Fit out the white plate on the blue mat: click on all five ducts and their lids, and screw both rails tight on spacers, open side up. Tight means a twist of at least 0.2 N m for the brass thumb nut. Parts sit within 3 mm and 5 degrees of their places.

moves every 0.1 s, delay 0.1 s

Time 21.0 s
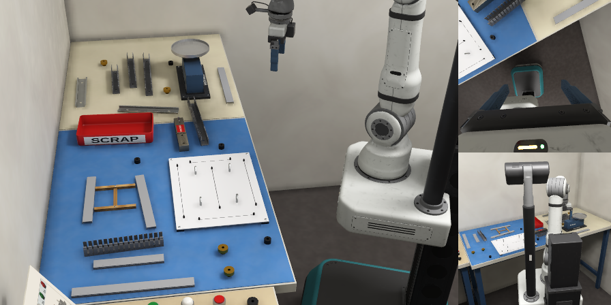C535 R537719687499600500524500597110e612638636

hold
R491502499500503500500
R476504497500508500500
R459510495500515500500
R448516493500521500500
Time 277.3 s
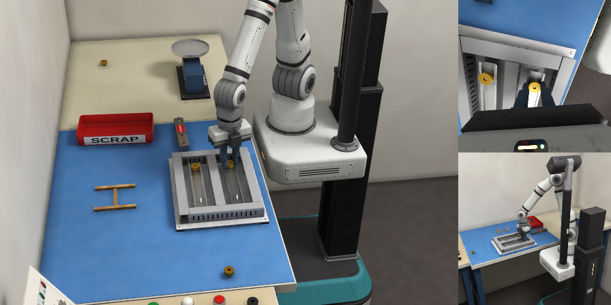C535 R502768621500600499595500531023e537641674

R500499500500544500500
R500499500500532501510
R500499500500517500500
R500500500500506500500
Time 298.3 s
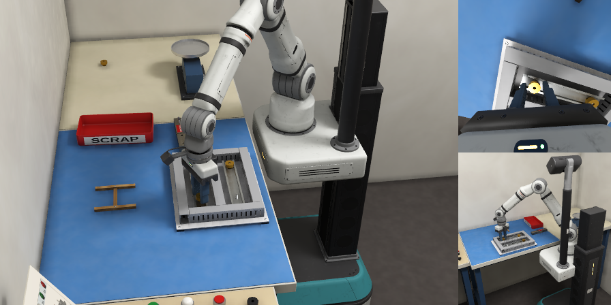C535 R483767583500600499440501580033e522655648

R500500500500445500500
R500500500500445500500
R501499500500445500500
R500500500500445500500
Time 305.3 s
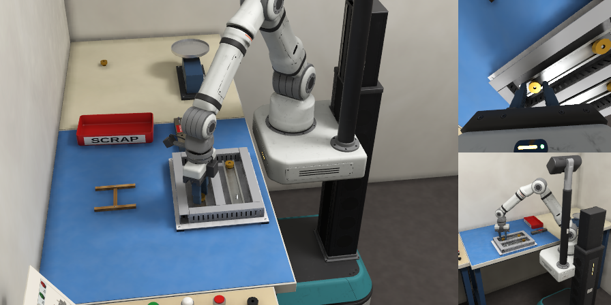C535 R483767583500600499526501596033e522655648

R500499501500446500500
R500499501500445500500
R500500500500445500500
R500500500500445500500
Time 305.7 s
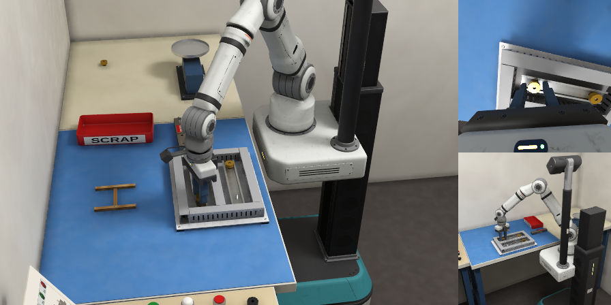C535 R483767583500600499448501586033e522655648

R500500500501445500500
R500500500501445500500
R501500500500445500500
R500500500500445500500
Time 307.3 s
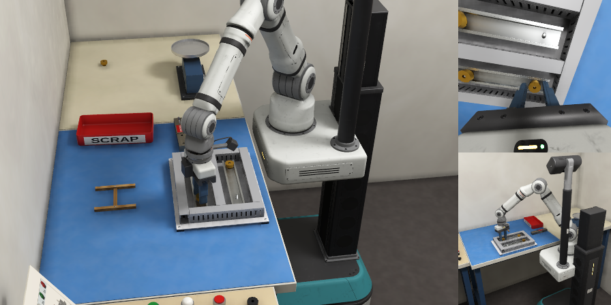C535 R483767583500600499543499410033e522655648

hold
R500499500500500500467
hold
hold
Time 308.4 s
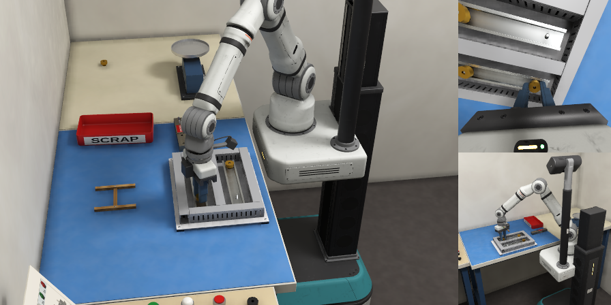C535 R483767583500600499543499410023e522655648

R501500500500554500500
R501500500500554500500
R501500500500555500500
R501500500500555500500
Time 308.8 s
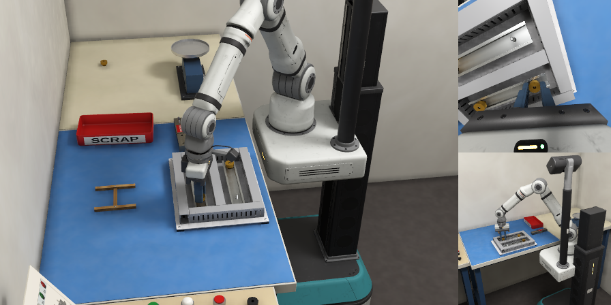C535 R483767583500600499472499404023e522655648

R500500500500555500500
R500500500500555500500
R500500500500555500500
R500500500500555500500
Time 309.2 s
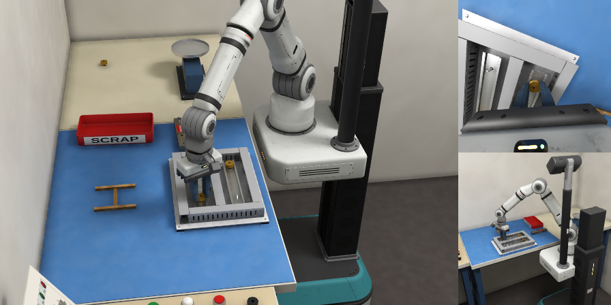C535 R483767583500600499411500454023e522655648

R500500500500555501500
R500500500500555501500
R500500500500555500500
R500500500500555500500
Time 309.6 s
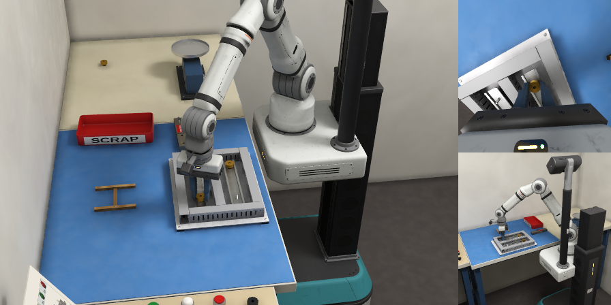C535 R483767583500600499406500533023e522655648

R500500500500555501500
R500500500500555501500
R499500500500555500500
R499500500500555500500
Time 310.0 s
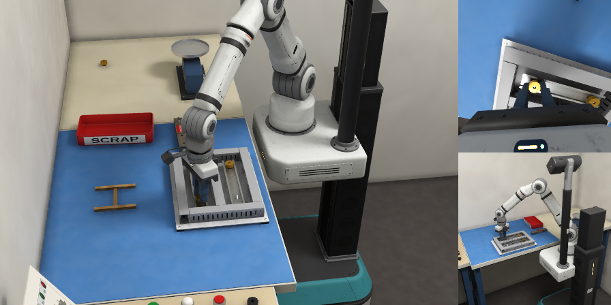C535 R483767583500600499459501591023e522655648

R499500500500555500500
R499500500500555500500
R499500500500555500500
R499500501500555501500
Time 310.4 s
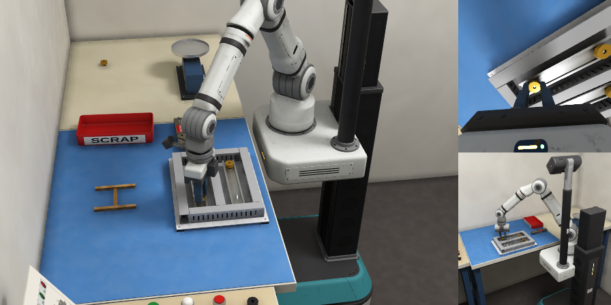C535 R483767583500600499538501592023e522655648

R499500501500555501500
R499500501500555500500
R500500501500555500500
R500500501500553500500
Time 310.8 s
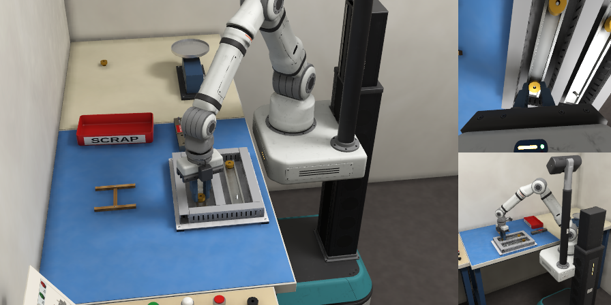C535 R483767583500600499594500535023e522655648

R500500501500544500500
R500500501500533500510
R500500501500518500500
hold
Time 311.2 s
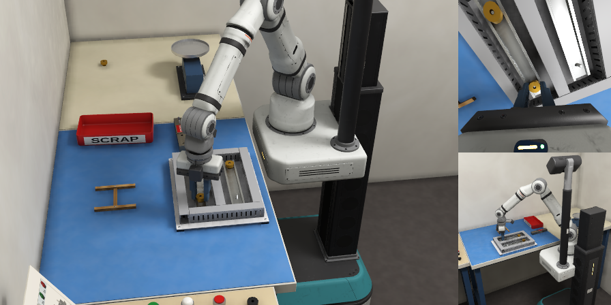C535 R483767583500600499596500471023e522655648

hold
R500500500500496500500
R500500500500477500500
R500500500500457500500
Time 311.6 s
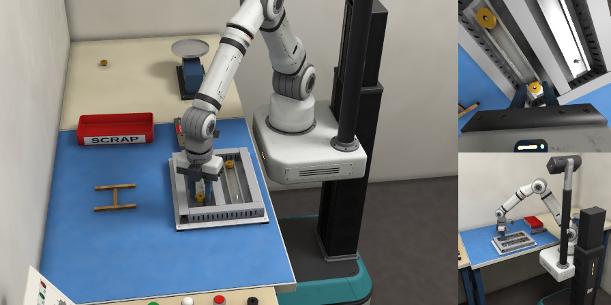C535 R483767583500600499595500468033e522655648

R500500500500447500500
R500500500500446500500
R500500500500445500500
R500499500500445500500
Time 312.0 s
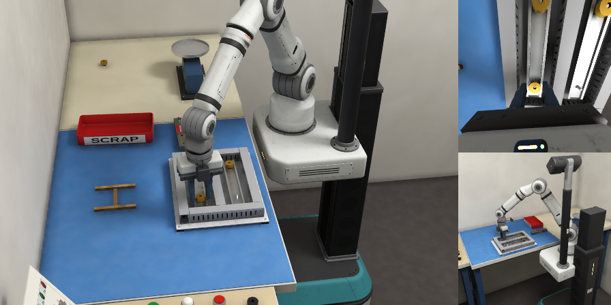C535 R483767583500600499593500537033e522655648

R500499500500445500500
R500500500500445500500
R500500500500445500500
R501500500500445500500
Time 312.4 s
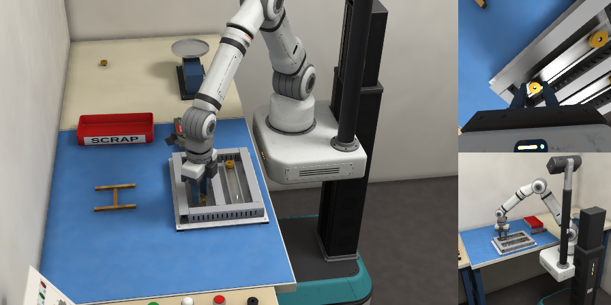C535 R483767583500600499536501593033e522655648

R501500500500445500500
R500500500501445500500
R500500500501445500500
R500500500500445500500
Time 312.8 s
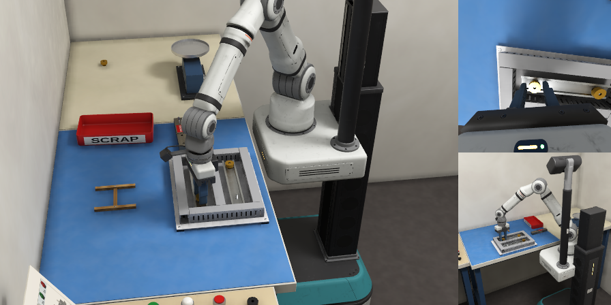C535 R483767583500600499457501590033e522655648

R500499500500445500500
R500499501500446500500
R500500500500446500500
R500500500500445500500
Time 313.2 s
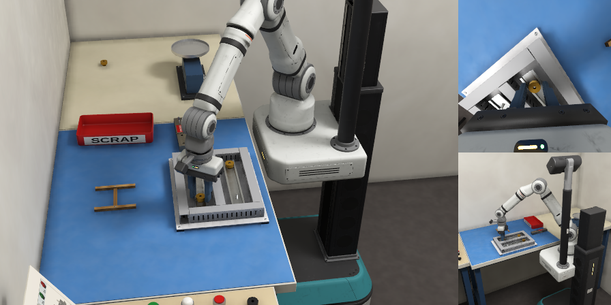C535 R483767583500600499405500531033e522655648

R500500500501445500500
R500500500501445500500
R500500500500445500500
R500499500500445500500
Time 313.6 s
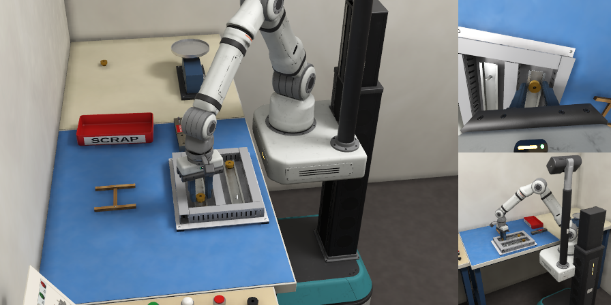C535 R483767583500600500417500444033e522655648

R500499500500445500500
R500500500500445500500
R500500500500445500500
R500500500500447500500
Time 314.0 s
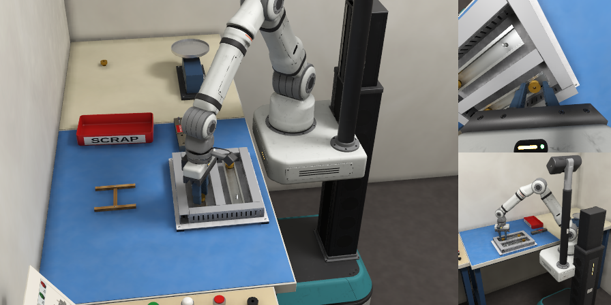C535 R483767583500600499474499403033e522655648

R500500500500456500500
R500500501500468500500
R500500501500483500500
R500499500500494500500
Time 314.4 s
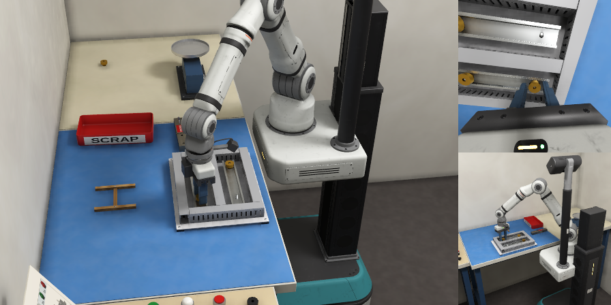C535 R483767583500600499541499409033e522655648

hold
R500500500500500500467
hold
hold
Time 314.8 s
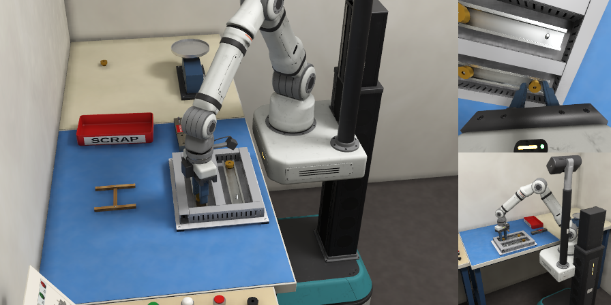C535 R483767583500600499543499410033e522655648

hold
hold
hold
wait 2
R500500500500523500500
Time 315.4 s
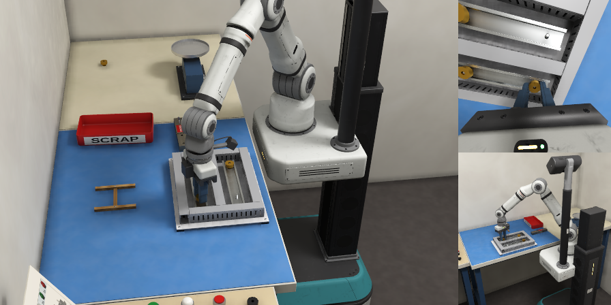C535 R483767583500600499543499410023e522655648

R500500500500545500500
R500500500500554500500
R500500500500555500500
R500500500500555500500
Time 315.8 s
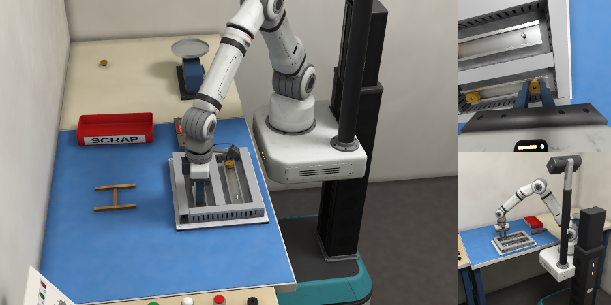C535 R483767583500600499492499400023e522655648

R500500500500555500500
R500500500500555500500
R500500500500555500500
R500500500500555500500
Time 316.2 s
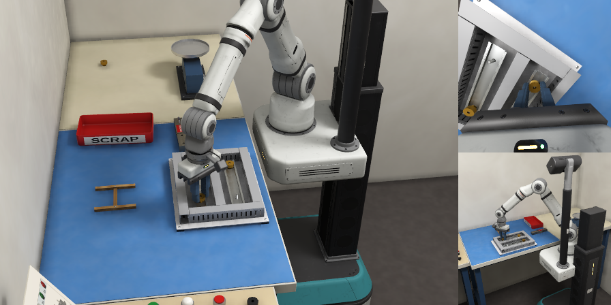C535 R483767583500600500422500437023e522655648

R500500500500555500500
R500500500500555500500
R500500500500555501500
R500500500500555501500
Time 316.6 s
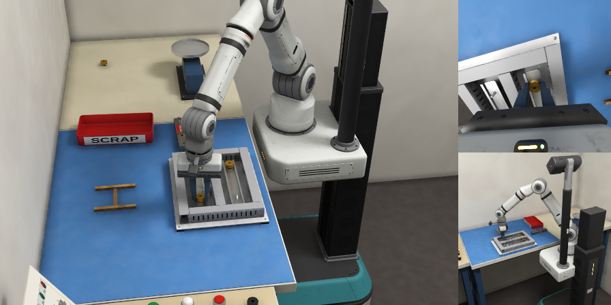C535 R483767583500600500401500514023e522655648

R500500500500555501500
R500500500500555501500
R500500500500555501500
R500500500500555501500
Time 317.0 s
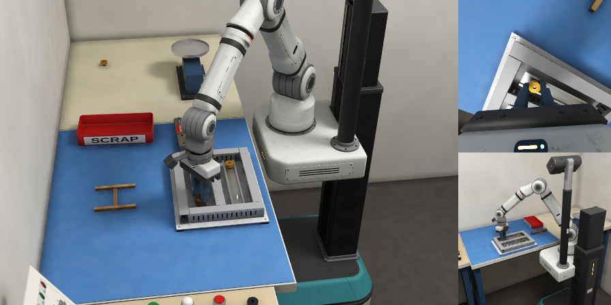C535 R483767583500600499442501581023e522655648

R499500500500555500500
R499500500500555500500
R499500500500555500500
R499500500500555501500
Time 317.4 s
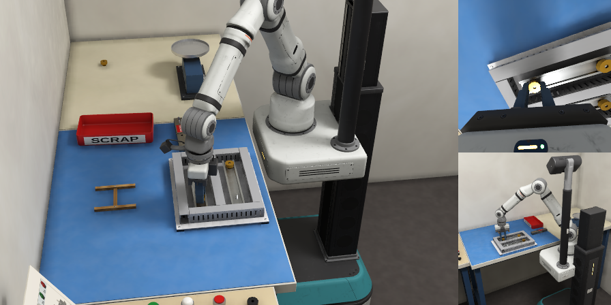C535 R483767583500600499529501596023e522655648

R500500500500555501500
R500500501500555500500
R500500501500555500500
R500500501500555500500
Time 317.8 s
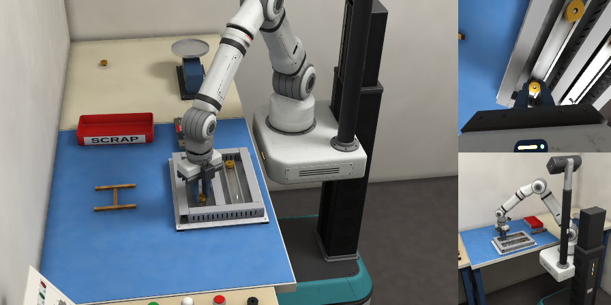C535 R483767583500600499585500553023e522655648

R500500501500553500500
R500500501500544501500
R500500501500532501510
R500500501500518500500
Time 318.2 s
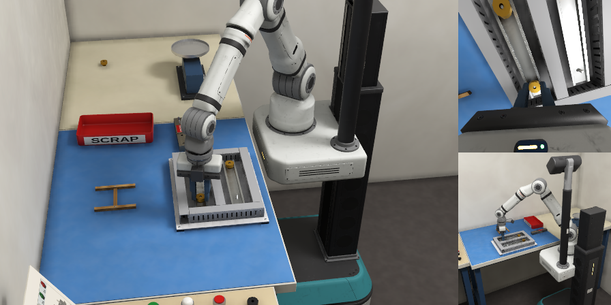C535 R483767583500600499598500482023e522655648

hold
hold
R500499500500496501500
R500499500500477500500
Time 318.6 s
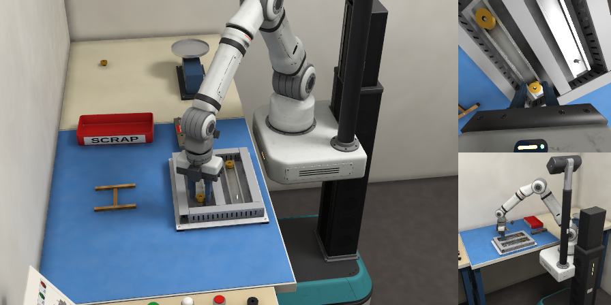C535 R483767583500600499594499466033e522655648

R500500500500456500500
R500500500500447500500
R500500500500445500500
R500500500500445500500
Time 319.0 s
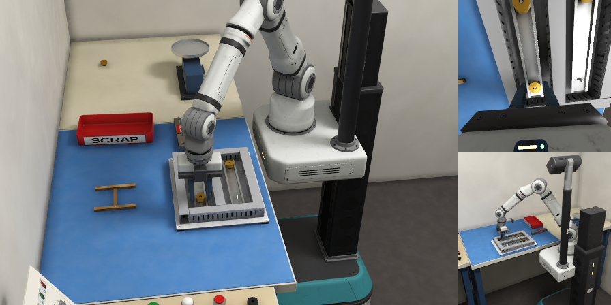C535 R483767583500600499598500518033e522655648

R500500500500445500500
R500500500500445500500
R500499500500444500500
R500500500501444500500
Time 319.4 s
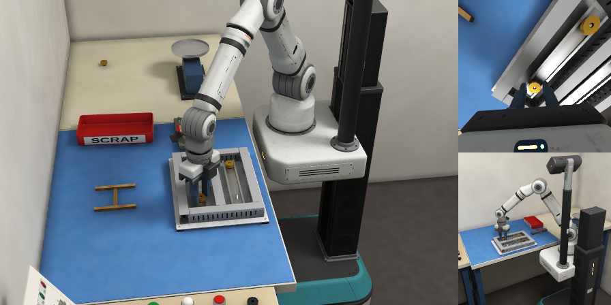C535 R483767583500600499554501584033e522655648

R500500500501445500500
R501500500500445500500
R500499500500445500500
R500499500500445500500
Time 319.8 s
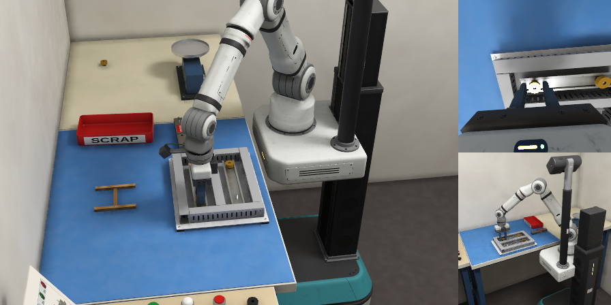C535 R483767583500600499475501597033e522655648

R500500500500445499500
R500500500500445500500
R500500500500445500500
R501500500500444500500
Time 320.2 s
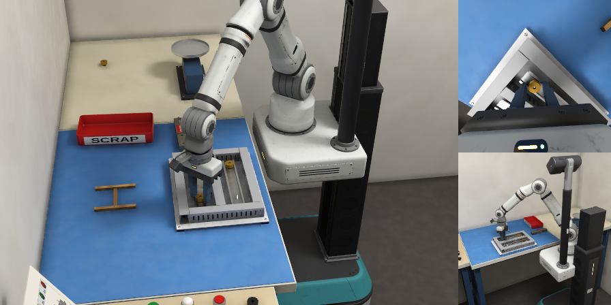C535 R483767583500600499408500539033e522655648

R500500500501444500500
R500499500500445500500
R500500500500445500500
R500500501500445500500
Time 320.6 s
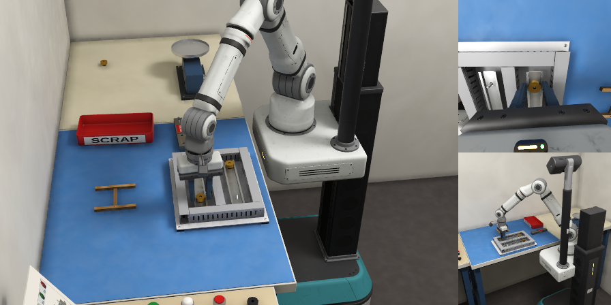C535 R483767583500600499405500469033e522655648

R500500500500447500500
R500499500500456500500
R500499500500467500500
R500500500500482500500
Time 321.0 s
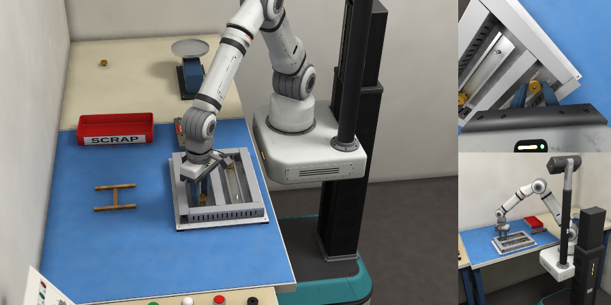C535 R483767583500600499457499410033e522655648

hold
hold
R500500500500500500467
hold
hold
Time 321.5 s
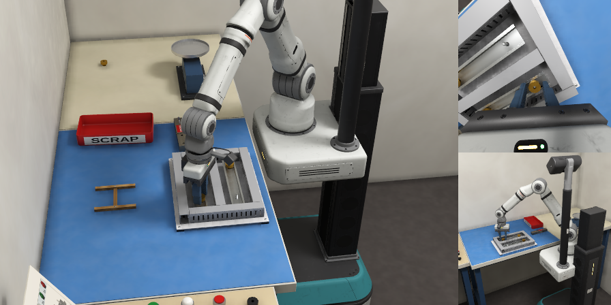C535 R483767583500600499467499406033e522655648

hold
hold
hold
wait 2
R500499500500520500500
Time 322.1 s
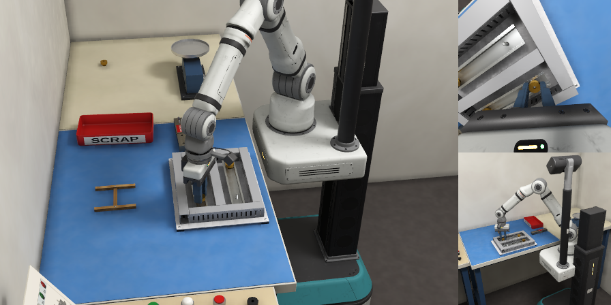C535 R483767583500600499467499406023e522655648

R500499500500540500500
R500499500500548500500
R500499500500548500500
R500499500500548500500
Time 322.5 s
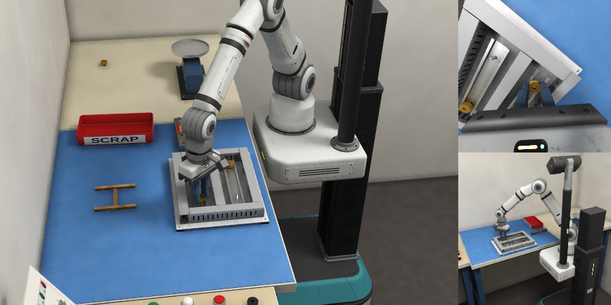C535 R483767583500600499428500431023e522655648

R500499500500548500500
R500499500500548501500
R500499500500548501500
R500499500500548500500
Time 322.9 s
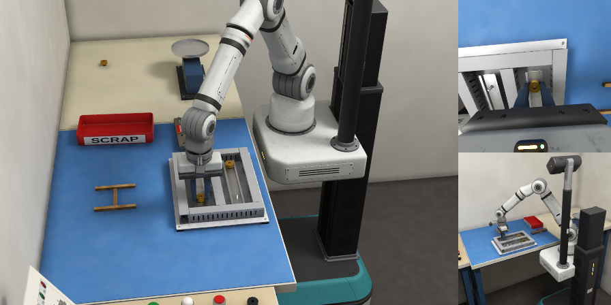C535 R483767583500600499400500494023e522655648

R500499500500547500500
R500499500500540500500
R500499500500532500500
R500499500500529501500
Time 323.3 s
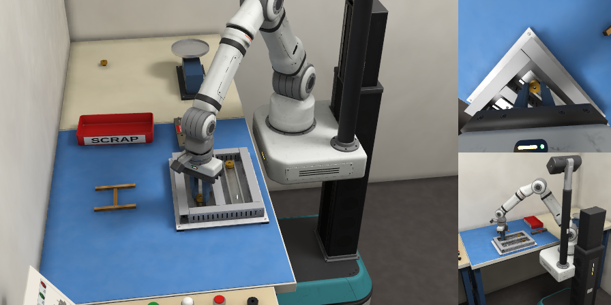C535 R483767583500600499421501562023e522655648

R500499500500528501500
R500499500500528500500
R500499500500528500500
R500499500500528500500
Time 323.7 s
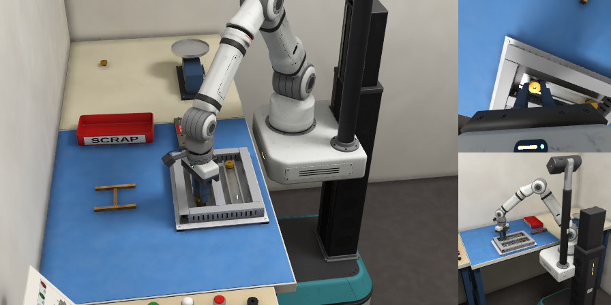C535 R483767583500600499453501588023e522655648

R500499500500527500500
R500500500500498500500
hold
hold
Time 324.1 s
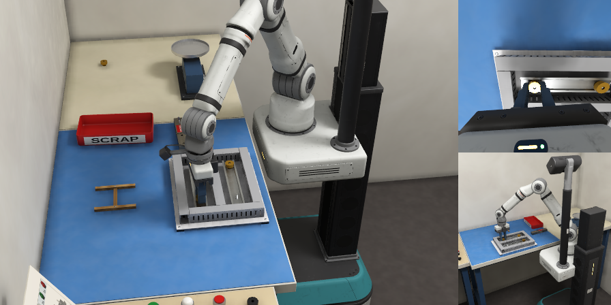C535 R483767583500600499471501596023e522655648

hold
hold
R500500500500507500500
R500500500500516500500
R500500500500520500500
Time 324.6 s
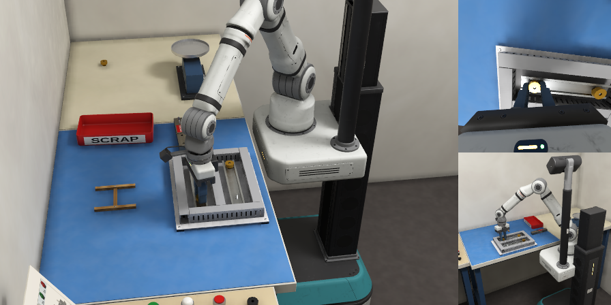C535 R483767583500600499469501595023e522655648

R500500500500519500500
R500500500500513500500
hold
hold
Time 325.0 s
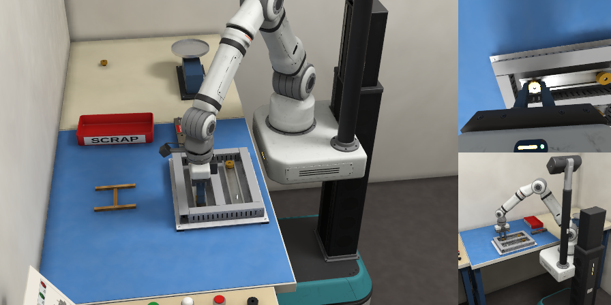C535 R483767583500600499492501600023e522655648

R500500500500501500510
hold
hold
R500500500500501500500
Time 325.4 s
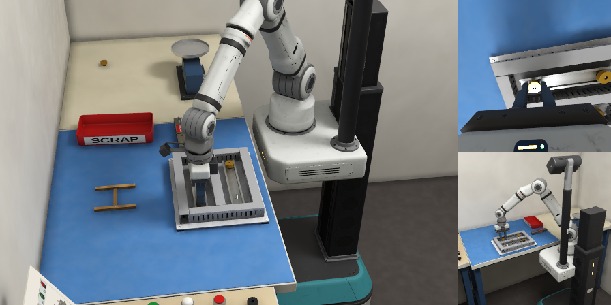C535 R483768583500600499493501600033e522655648

hold
hold
R500485501
R499471503500500501509
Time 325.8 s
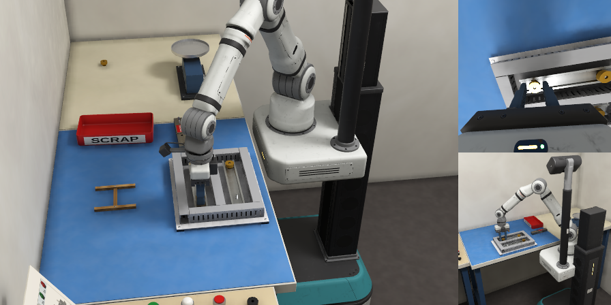C535 R483767583500600500494500600033e522655648

R492467516
R485473532500500502500
R477480547
R474484555500500502500
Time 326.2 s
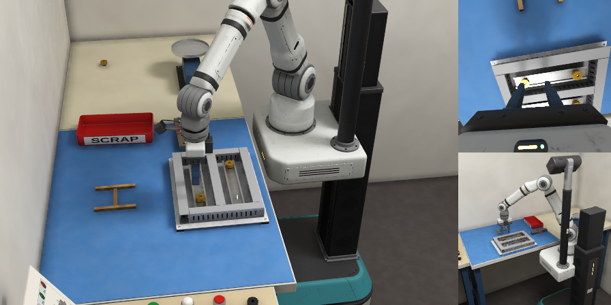C535 R479755592498600499494501600042e525650657

R472488558
R472491559500499501500
R472493560
R472495560501499501500
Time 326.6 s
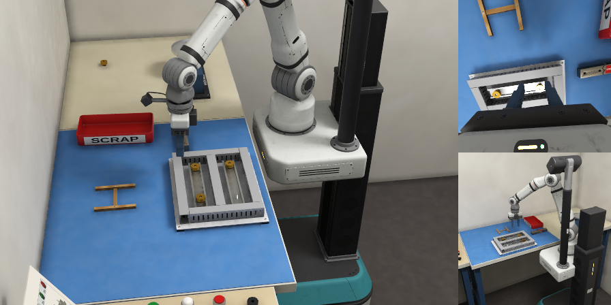C535 R465749620496600498493502600042e527643674

R472496560
R472497560501500501500
R471497560
R471498561500499501500
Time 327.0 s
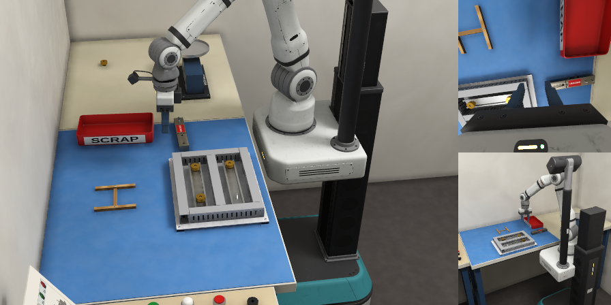C535 R454748642495600498493501600042e527642681

R471499561
R472499560501500502500
R472500560
R471500560501499501500
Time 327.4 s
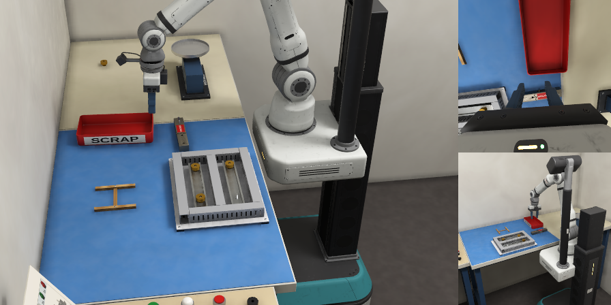C535 R442747668493600498492501600042e524642688

R470501561
R471502560
R471502560500500501500
R471502560
